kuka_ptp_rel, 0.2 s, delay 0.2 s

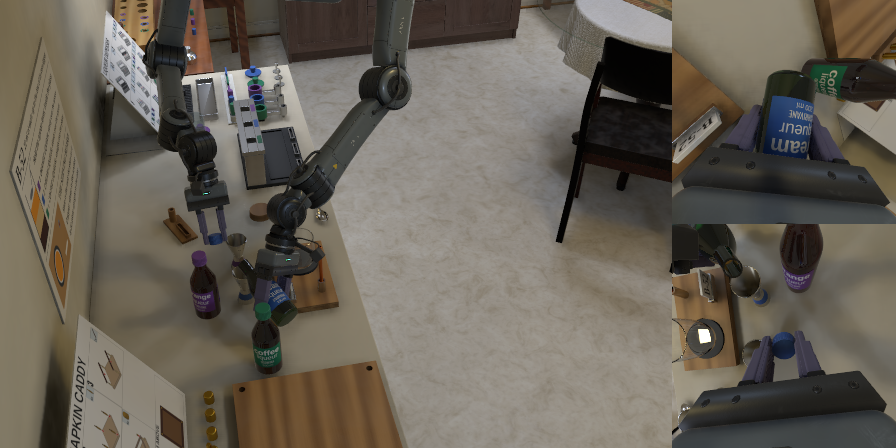R joints 8 16 -29 89 -33 -57 -141, 488 -96 110, 38 22 -90, 44 -90 -3, 31. L joints 31 5 -47 48 -6 -39 -58, 635 75 63, 56 -8 -82, 77 -33 55, 61. Torso joints 757. Base. Camera 1776 506 1251, -76 -18 -62, -22 98 -3

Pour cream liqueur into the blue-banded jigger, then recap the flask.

R: GRIP(19.9)
L: PTP_REL {A1 0.45, A2 0.35, A3 -3.65, A4 0.96, A5 4.38, A6 -1.77, A7 -1.35}
L: GRIP(39.8)
